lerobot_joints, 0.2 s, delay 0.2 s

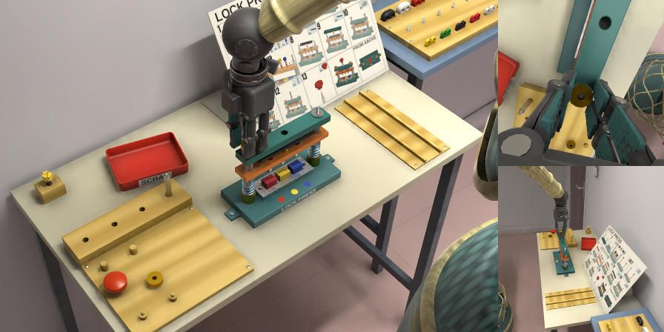R joints 139 18 31 109 136 50 136, 693 -95 181, -1 1 -100, -100 -3 1, 25. Torso joints 576. Base. Camera -97 509 1117, 56 -43 -71, -61 -79 0
{"j1.pos": 139.4, "j2.pos": 17.8, "j3.pos": 31.1, "j4.pos": 109.0, "j5.pos": 136.0, "j6.pos": 49.6, "j7.pos": 135.5, "grip.pos": 22, "t1.pos": 576.4, "forward.pos": 0.0, "left.pos": 0.0, "turn_left.pos": 0.0}

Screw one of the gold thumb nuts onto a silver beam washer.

{"j1.pos": 139.3, "j2.pos": 17.8, "j3.pos": 31.2, "j4.pos": 109.0, "j5.pos": 135.9, "j6.pos": 49.6, "j7.pos": 135.2, "grip.pos": 33, "t1.pos": 576.3, "forward.pos": 0.0, "left.pos": 0.0, "turn_left.pos": 0.0}
